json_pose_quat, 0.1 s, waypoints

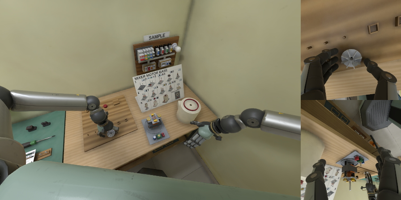R 399 -206 948, 11 46 -88, -97 25 1, 126, tips 0 -76 145, 23 74 147, 0 74 147, -23 74 146. L 380 320 858, -1 3 -100, 19 -98 -3, 65, tips 0 43 145, 23 -40 147, 0 -40 146, -23 -40 146. Base. Head 7 51. Camera 130 9 1572, 62 7 -78, 11 -99 0
{"right": {"position": [0.399, -0.206, 0.948], "rotation": [0.191, -0.593, 0.767, 0.151], "gripper": 0.126, "thumb": [0.000, -0.076, 0.145], "index": [0.023, 0.074, 0.147], "middle": [0.000, 0.074, 0.147], "ring": [-0.023, 0.074, 0.146]}, "left": {"position": [0.380, 0.320, 0.858], "rotation": [0.014, -0.995, -0.096, 0.002], "gripper": 0.065, "thumb": [0.000, 0.043, 0.145], "index": [0.023, -0.040, 0.147], "middle": [0.000, -0.040, 0.146], "ring": [-0.023, -0.040, 0.146]}, "base": [0.000, 0.000, 0.000], "head": [0.115, 0.890]}

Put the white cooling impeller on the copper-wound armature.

{"right": {"position": [0.400, -0.207, 0.947], "rotation": [0.192, -0.594, 0.766, 0.153], "middle": [0.000, 0.074, 0.146]}, "left": {"position": [0.381, 0.320, 0.858], "rotation": [0.014, -0.995, -0.096, -0.002], "gripper": 0.055, "thumb": [0.000, 0.038, 0.145], "index": [0.023, -0.036, 0.147], "middle": [0.000, -0.035, 0.146], "ring": [-0.023, -0.035, 0.146]}, "base": [0.000, 0.000, -0.001], "head": [0.111, 0.890]}
